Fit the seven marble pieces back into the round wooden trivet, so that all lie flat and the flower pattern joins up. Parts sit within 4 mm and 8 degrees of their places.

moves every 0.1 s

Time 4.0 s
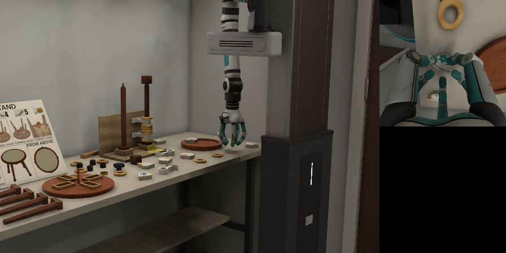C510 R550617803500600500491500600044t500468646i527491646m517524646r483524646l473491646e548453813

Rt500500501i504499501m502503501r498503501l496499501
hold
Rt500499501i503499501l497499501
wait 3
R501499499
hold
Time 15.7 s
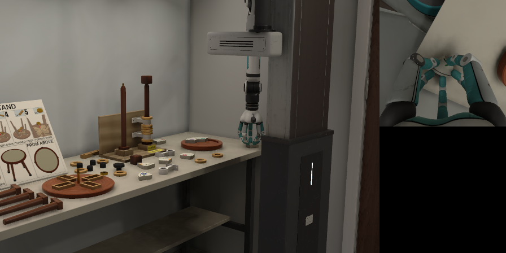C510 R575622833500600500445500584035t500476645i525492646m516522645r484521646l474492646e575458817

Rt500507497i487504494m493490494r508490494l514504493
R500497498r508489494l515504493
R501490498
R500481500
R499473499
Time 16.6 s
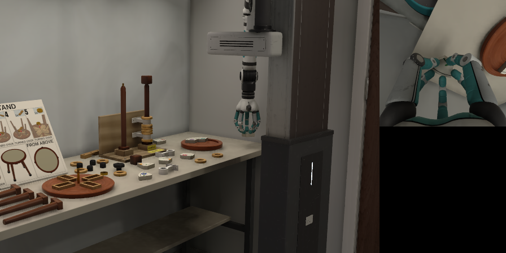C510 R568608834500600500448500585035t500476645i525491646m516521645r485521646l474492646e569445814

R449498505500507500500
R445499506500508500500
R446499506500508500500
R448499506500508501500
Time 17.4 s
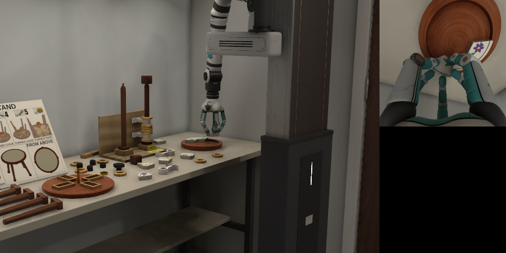C510 R530610839500600500465500594035t500476645i525491646m517521645r485521646l474492646e541450810

R499505500
hold
hold
hold
R501500499
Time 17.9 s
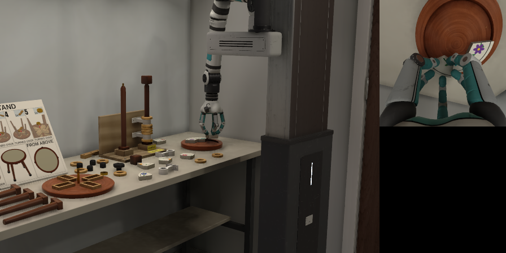C510 R529612839500600500466500594035t500476645i525491646m517521645r485521646l474492646e541452810

R501501500500502501500
R500503500
R500504499501501500500
R500504498
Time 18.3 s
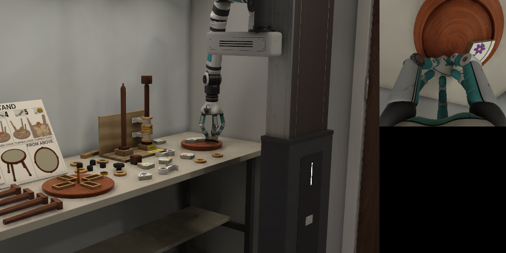C510 R529614839500600500468500595035t500476645i525491646m517521645r485521646l474492646e541454810

R500504498500500500500
R500504500
R501504501
R501504502
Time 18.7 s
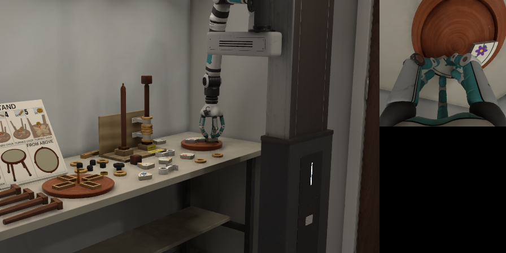C510 R529616839500600500468500595035t500476645i525491646m517521645r485521646l474492646e541456811

R500503501
hold
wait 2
Rt500505497i489504494m493492495r506492495l512503494
Rt500499499i497502498m497498498r502498498l505501497
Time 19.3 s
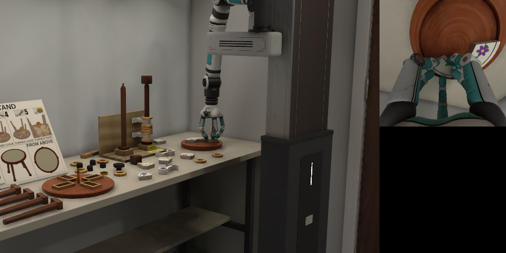C510 R529617839500600500468500595035t500476645i525491646m517521645r485521646l474492646e541457811

Rt500493501i504499500m502504501r497504500l497498500
Rt500491502i507499501m503506501r496506501l495498500
Ri507498501m504506502r496507502l493497501
Ri504499501m502504501r498504501l496499501
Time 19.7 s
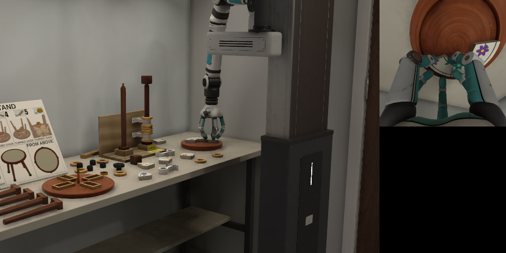C510 R529617839500600500468500595048t500468647i530490646m519526646r481525646l470490646e541457811

R501499500
R501497500
R501492499
R501486499
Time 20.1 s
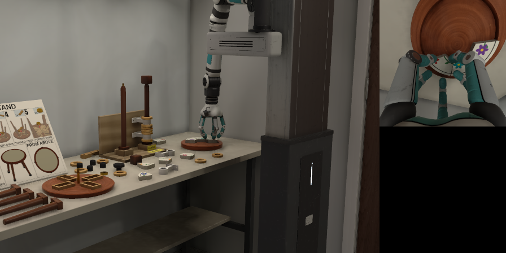C510 R529615839500600500468500595051t500467647i532490647m519527647r481527647l468490647e541455811

R499484497
R498486493500501500500
R493491482500502500500
R486496467500503500500
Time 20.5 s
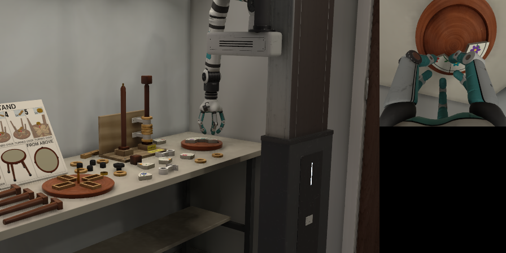C510 R527610836500600500469500595051t500467647i532490647m519527647r481527647l468490647e539449809

R480499455500505500500
R476500448500506500500
R474499445500506500500
R473499444500506500500
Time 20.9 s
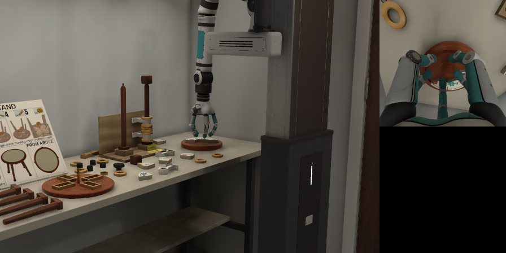C510 R517610814500600500477500597051t500467647i532490647m519527647r481527647l468490647e526446800

R472500445500506500500
R471500446500506500500
R470499446500506500500
R469499447500506500500
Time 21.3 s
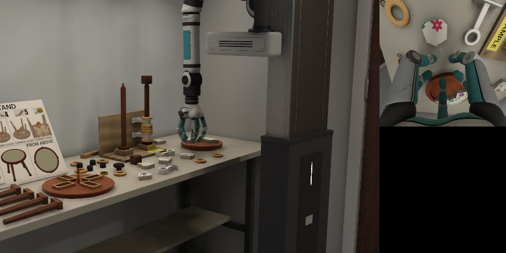C510 R504610790500600501486499599051t500467647i532490647m519527647r481527647l468490647e509446785

R467499449499506500500
R466499449499505501500
R465499450499505501500
R465499451499506501500
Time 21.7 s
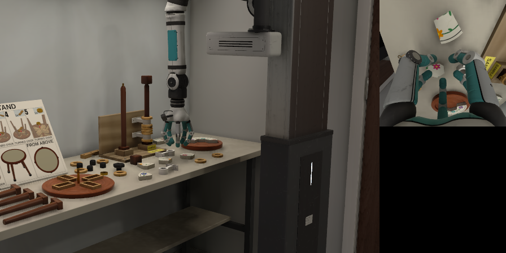C510 R489610767500600501495499600051t500467647i532490647m519527647r481527647l468490647e495446764

R467498455499506501500
R469498462499505500500
R471498465500504500500
R468499463500504500500
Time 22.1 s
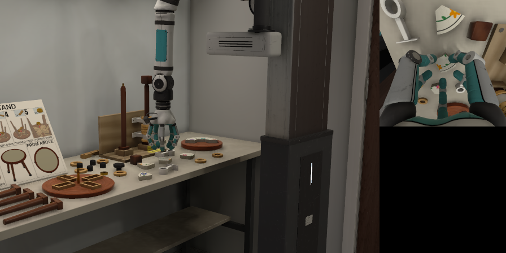C510 R477610750500600500502500600051t500467647i532490647m519527647r481527647l468490647e490446746

R466501460501505500500
R472507465500505500500
R481513475500504501500
R490514487
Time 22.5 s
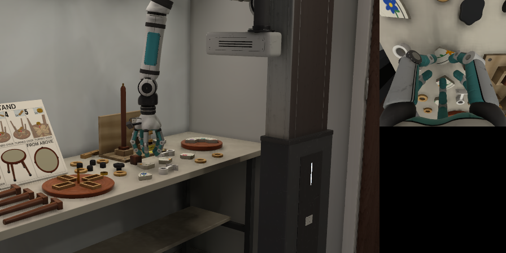C510 R463614733500600501509499600051t500467647i532490647m519527647r481527647l468490647e487452733

R497511496
R501506500
R501502500499500500500
hold
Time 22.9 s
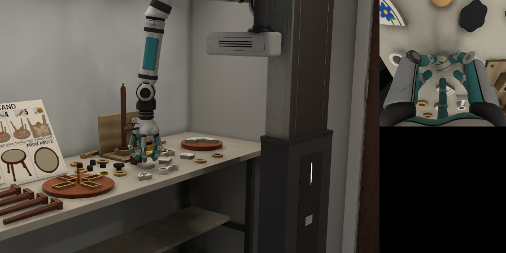C510 R462617732500600500509500600051t500467647i532490647m519527647r481527647l468490647e486455732

hold
hold
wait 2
R501498501
hold
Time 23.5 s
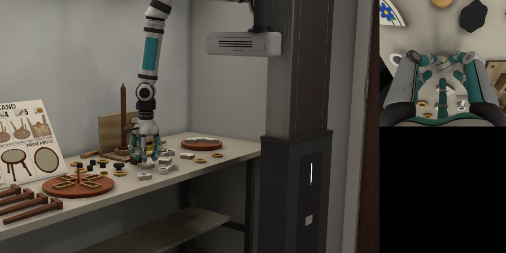C510 R462617732500600500509500600051t500467647i532490647m519527647r481527647l468490647e486455732

hold
R502499500
hold
R501502500
R501507501
R502511501
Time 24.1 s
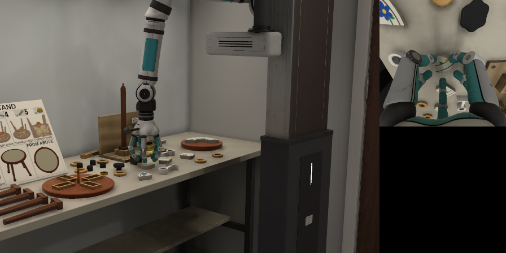C510 R462619733500600500509500600051t500467647i532490647m519527647r481527647l468490647e486457732

R501511500
R502508500
R501503500
hold
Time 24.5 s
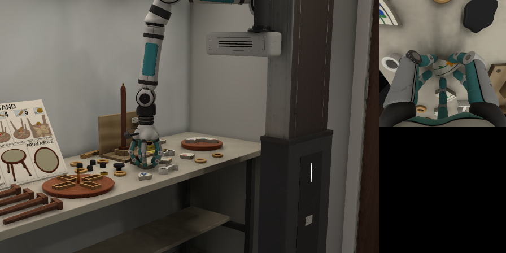C510 R462622733500600500509500600051t500467647i532490647m519527647r481527647l468490647e485460732

hold
Rt500502500i499500500m500499500r500499500l502500500
Rt500505500i495502500m497496500r502496500l505501500
R501499500t500506500r503496500
Rt500500499i495502500m500499500r503496500l505502500
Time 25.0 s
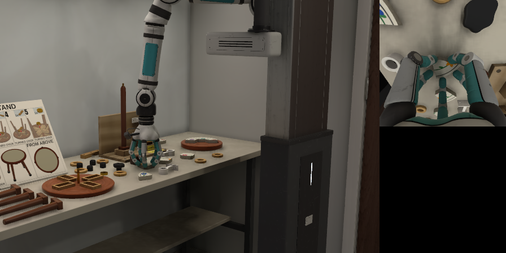C510 R462622733500600500509500600047t500469647i529490647m519527647r481525647l471490647e485460732

Rt500499499i494502500r501500500l505502500
Ri499500499l505502499
Ri500500499r500500499l506502499
Rt500503499i494502497m497495498r503495498l505501498
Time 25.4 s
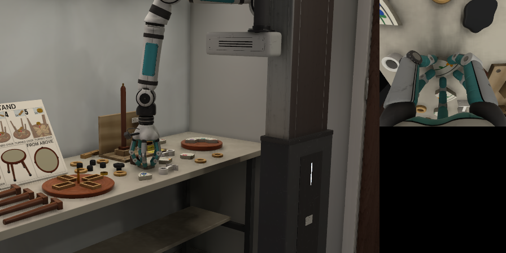C510 R462622733500600500509500600047t500468646i528491647m519527647r482525647l476492647e485460732

Rt500506498i489504496m494491496r506492496l508503496
Rr505492497
Rm496494498
Rt500502499i491504496m496493497l506503497
Rt500502499i490504496m495492497r505493497l508503496
Rt500503499i489505495m495491496r506492496l509504496
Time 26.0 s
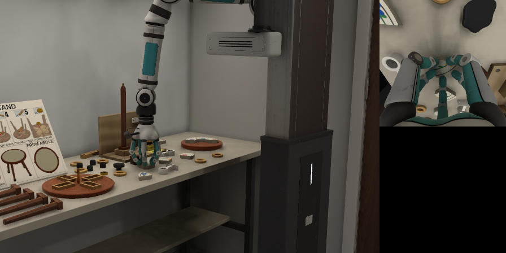C510 R462622733500600500509500600038t500474644i525491646m516524646r484522646l478492646e485460732

Rt500503499i488505494m494490495r506491495l510504495
Rt500504499i486506494m493489495r507490495l511505495
Rt500505498i485506493m492488494r508489494l513505494
Rl513505493
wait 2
R502497500
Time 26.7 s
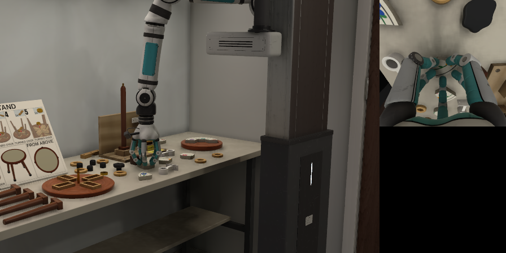C510 R462622733500600500509500600038t500474644i524491646m516524646r484522646l478492646e485460732

R502491500
R501481500
R501472500
R505471506500496500500
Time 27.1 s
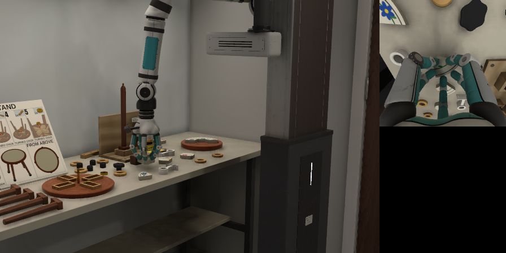C510 R462615733500600500509500600037t500474645i524490647m514524646r486522645l478491646e487453732

R511475513500491500500
R521484525500483500500
R530493537500474500500
R533498543500470500500
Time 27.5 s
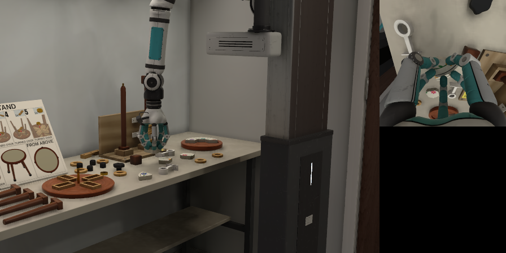C510 R469608741500600500489500599037t500474645i524490647m514524646r487522645l478491646e489445741

R531499543500470500500
R529499542500471500500
R525499540500473500500
R522499539500475500500
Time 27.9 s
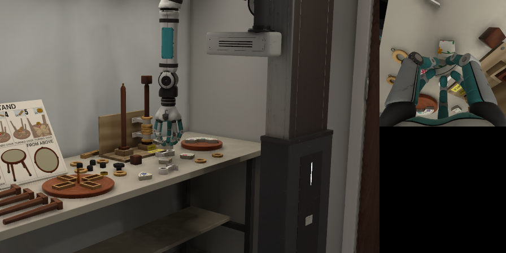C510 R482608760500600500447500585037t500474645i524490647m514524646r487522645l478491646e494444758

R521499539500476500500
R519499539500476500500
R517498540500476500500
R518498545500473499500
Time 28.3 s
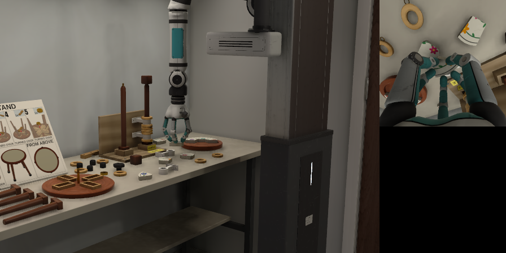C510 R492608779499600500417499556037t500474645i524490646m514524646r487522645l478491646e501444774

R519498552500469499500
R518498555500468500500
R516498556499468500500
R514498556498468499500
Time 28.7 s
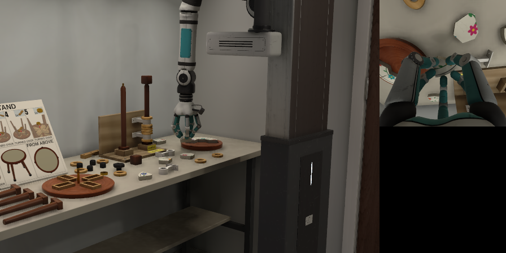C510 R500608800500600502401500516036t500474645i524490646m514524646r487522645l478491646e512445788

R514498565498463500500
R515500569498460500500
R514504561499465500500
R510508541500476500500
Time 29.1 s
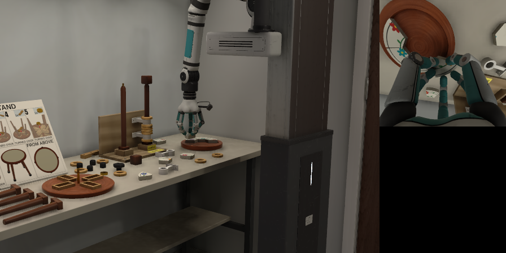C510 R503608819500600500402500479036t500474645i524490646m514524646r487522645l478491646e522449799

R504508514501490500500
R500506500
hold
hold
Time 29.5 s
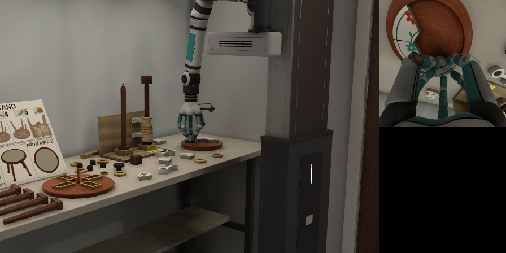C510 R505612826500600500407500464036t500474645i524490646m514524646r487522645l478491646e523452800

hold
hold
R501500500
R500502500500501501500
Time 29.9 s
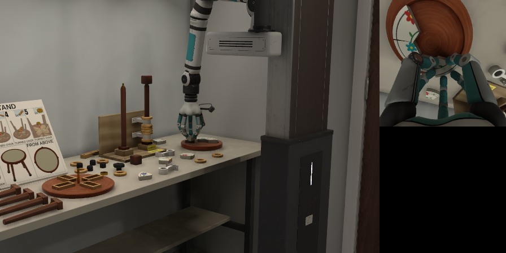C510 R505612826500600501406500465036t500474645i524490646m514524646r487522645l478491646e523452800

R500504500
R500504500
R500504500
R500505500
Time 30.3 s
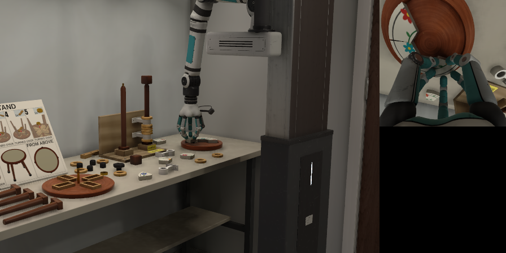C510 R505614826500600500406500465036t500474645i524490646m514524646r487522645l478491646e523454801

R500505500
R500504500
R499503500
R500501500
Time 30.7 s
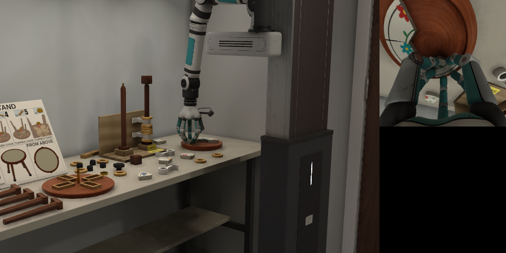C510 R504617827500600500406500465036t500474645i524490646m514524646r487522645l478491646e523457801

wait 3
Rt500503498i489506494m497491496r503492496l509505495
Rt500498500i498503497m501497498r498499499l500502498
Rt500493502i506500500m505503501r494505501l491499501
Rt500492502i508500500m507504501r493506501l490499501
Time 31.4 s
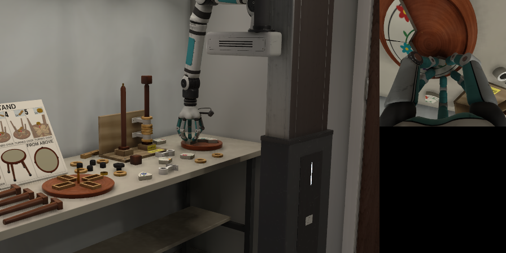C510 R504617827500600500406500465039t500472645i525490645m515523645r485522645l476491645e523457801

Ri509499502m506505502r494506502l490498502
Ri505499501m503503501r497503501l495499501
Ri502499500m501501500
hold
R501498500
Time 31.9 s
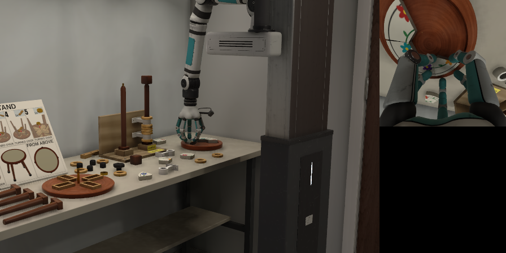C510 R504617827500600500406500465052t500466646i533489647m520528646r480527647l467490647e523457801

R501497500
R501491500
R500485499
R498484501500499500500
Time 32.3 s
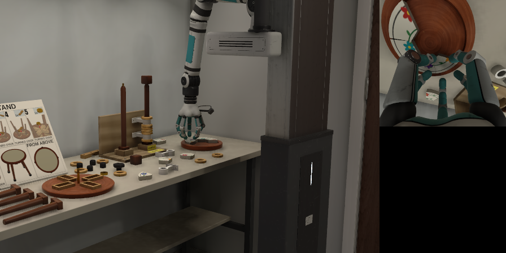C510 R504614827500600501406500465052t500466646i533489646m520528646r480527647l467490647e523453800

R494487504500496500500
R483492510500489500500
R470497518500482500500
R460499524500476500500
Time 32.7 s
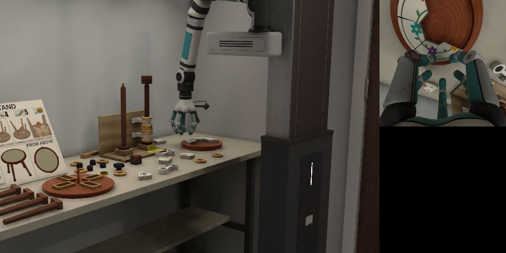C510 R496610831500600500413500451052t500466646i533489646m520528646r480527647l467490647e521453799

R454499528500472500500
R452500528500471500500
R454502527500472500500
R463507522500477500500
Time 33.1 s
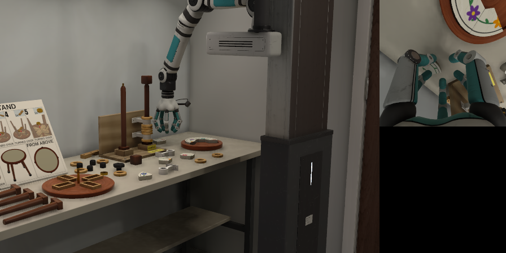C510 R475610844500600500442500419052t500466646i533489646m520528646r480527647l467490647e516466797

R474512516501484501500
R486513509501492501500
R495511504500497501500
R500507501
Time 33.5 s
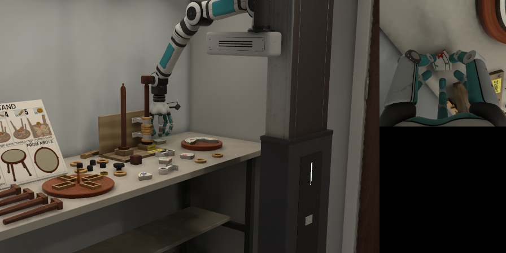C510 R468616848500600500455500410052t500466646i533489646m520528646r480527647l467490647e515479796

hold
hold
hold
R501505499
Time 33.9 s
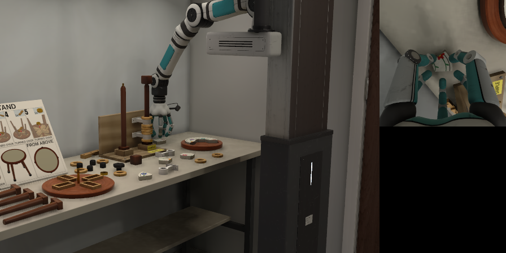C510 R468617848500600500455500411052t500466646i533489646m520528646r480527647l467490647e515480796

R501511499
R501512500
R501509500
R501505500
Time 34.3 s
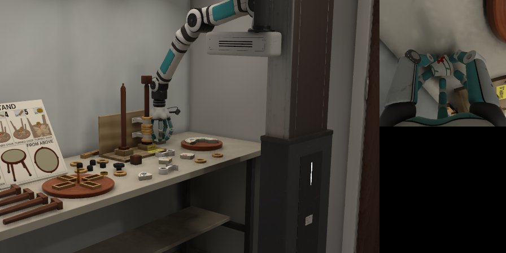C510 R468622848500600500455500411052t500466646i533489646m520528646r480527647l467490647e515486795

hold
hold
hold
Rt500503500i497501500m498498500r502497500l504501500
Rt500505500i496502500m497497500r503496500l506502500
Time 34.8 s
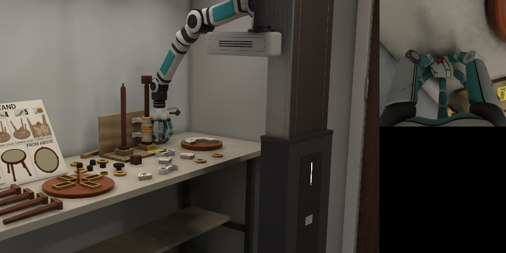C510 R468622848500600500455500411050t500467646i532490646m520527646r481526647l468490647e515486795

Rm497496500
Rt500505500i500500501m500501500r503496500l501500499
Rt500505500i501499500r503496500
Rt500505500r503496500
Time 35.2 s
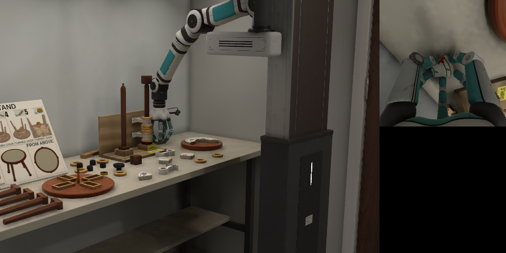C510 R468622849500600500455500411044t500472647i531490647m520527647r483523647l469490647e515486795

Rt500502499i494502498m497495498r502497498l506502498
Rt500504497i490503497m494491497r505493496l510503497
Rt500504497l509503497
Rt500504498i492502497l508503497
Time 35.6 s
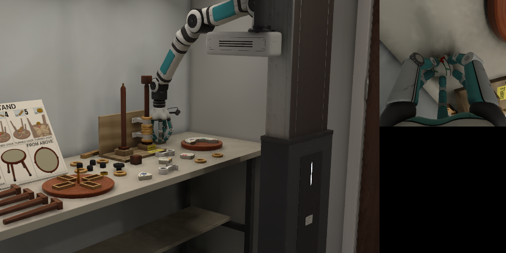C510 R468622848500600500455500411037t500476645i529491646m518524646r485521646l473491646e515486795

Rt500503499i491503497m494493497r505494497l509504497
Rt500503499i489504496m493492496r505493496l510504496
Rt500504499m492491496r506492496l512504496
Rt500505498i487504494m492490495r507491495l513505495
Ri486505494m491489494r508490494l514505494
Rt500506497i485505493m490488493r508489493l515506493
hold
R502500499
R501499499
R501492499
R502482499
